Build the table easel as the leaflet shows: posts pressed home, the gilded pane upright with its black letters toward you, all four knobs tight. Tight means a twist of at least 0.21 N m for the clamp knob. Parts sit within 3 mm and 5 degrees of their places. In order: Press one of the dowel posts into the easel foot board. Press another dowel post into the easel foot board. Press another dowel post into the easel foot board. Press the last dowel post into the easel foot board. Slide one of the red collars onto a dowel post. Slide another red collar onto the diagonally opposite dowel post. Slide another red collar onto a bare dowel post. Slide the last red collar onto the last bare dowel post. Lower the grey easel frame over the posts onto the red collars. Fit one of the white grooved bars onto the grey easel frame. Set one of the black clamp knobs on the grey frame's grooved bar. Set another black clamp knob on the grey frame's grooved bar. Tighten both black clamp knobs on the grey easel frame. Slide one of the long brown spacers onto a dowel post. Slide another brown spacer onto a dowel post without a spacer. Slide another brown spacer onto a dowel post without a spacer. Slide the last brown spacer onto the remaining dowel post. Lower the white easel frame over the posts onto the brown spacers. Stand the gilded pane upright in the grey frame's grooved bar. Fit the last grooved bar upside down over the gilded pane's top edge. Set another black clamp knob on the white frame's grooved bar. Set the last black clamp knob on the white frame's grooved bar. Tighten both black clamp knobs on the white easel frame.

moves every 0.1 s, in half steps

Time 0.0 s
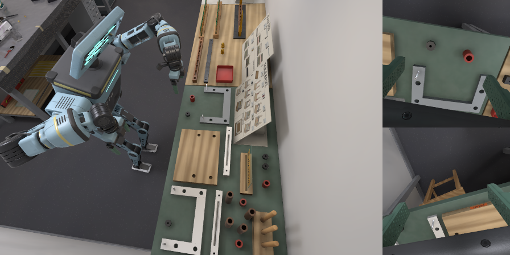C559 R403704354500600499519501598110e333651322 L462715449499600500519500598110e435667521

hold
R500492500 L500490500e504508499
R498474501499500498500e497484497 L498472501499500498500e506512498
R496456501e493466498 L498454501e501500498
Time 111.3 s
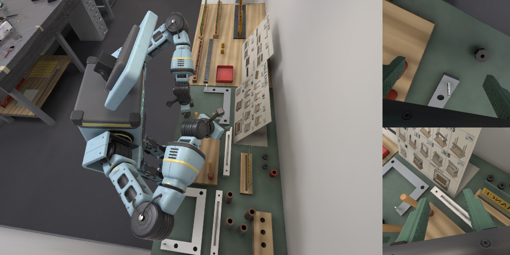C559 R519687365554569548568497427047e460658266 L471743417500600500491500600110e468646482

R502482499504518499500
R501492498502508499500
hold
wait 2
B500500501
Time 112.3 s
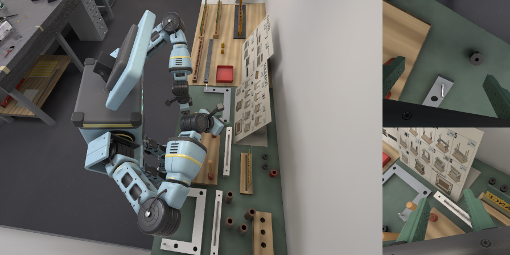C559 R519685371554568549569497428047e467656269 L468743420499600500484500599110e461646484

B491487561
B490486567
B490486569
B491487566
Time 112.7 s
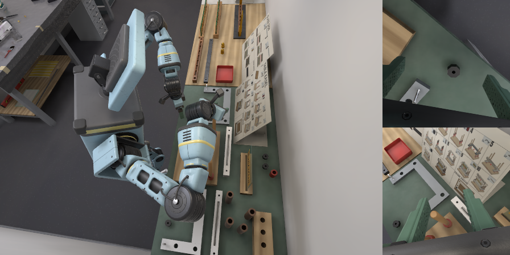C559 R517685389544568559582497443047e486656279 L457743427499600500465500594110e438646489

B492488558
B493490547
B495493534
B498497519
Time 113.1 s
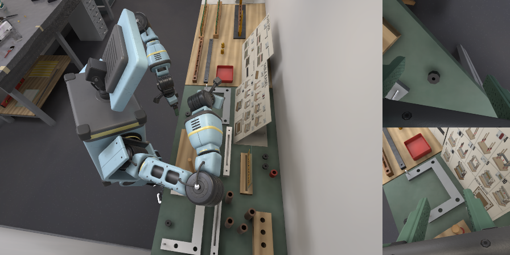C559 R513685402534568565589497455047e499656289 L449743431499600500451500587110e420646489

hold
hold
hold
hold
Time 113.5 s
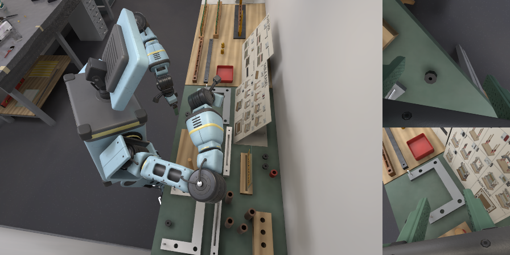C559 R513685403534568565590497456047e500656290 L448743432499600500451500587110e419646489

hold
hold
hold
R512506490
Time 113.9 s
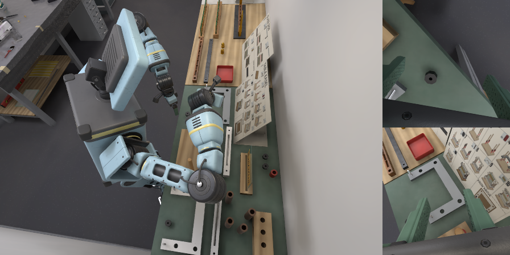C559 R513685403534568565590497456047e500656290 L448743432499600500451500587110e419646489

R529514477
R554526457
R576536442
R590542431
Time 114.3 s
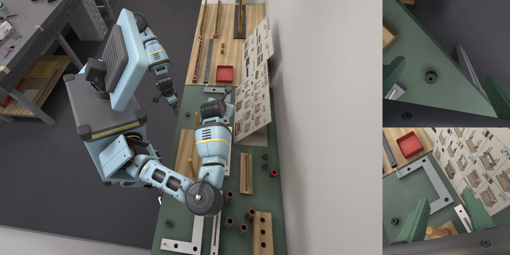C559 R526691393533568565590497456047e498663282 L448743431499600500451500587110e419646489

R595546426e475536451
R596546423
R595544426
R595548426
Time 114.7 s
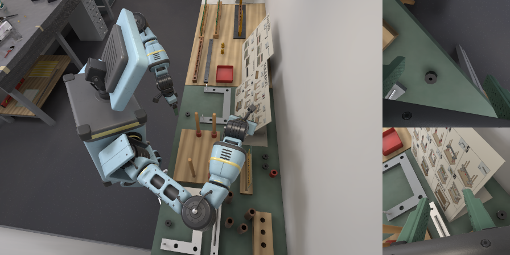C559 R547702377533569565590498457047e493671273 L448743431499600500451500587110e419646489

R594550424
R589554421
R582560419
R571568416
